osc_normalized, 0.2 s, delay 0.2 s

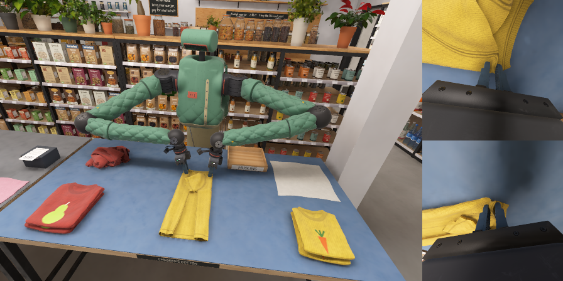R 538 -10 17, 5 26 -96, -100 0 -5, 12. L 542 123 17, 5 -15 -99, -100 0 -5, 13. Base. Camera 1408 173 711, -87 -6 -49, -9 99 5

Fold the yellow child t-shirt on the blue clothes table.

[0.030, 0.002, 0.001, -0.005, 0.003, 0.000, 0.88, 0.032, 0.001, 0.002, 0.000, 0.000, 0.000, 0.88, 0.000, 0.000, 0.000]
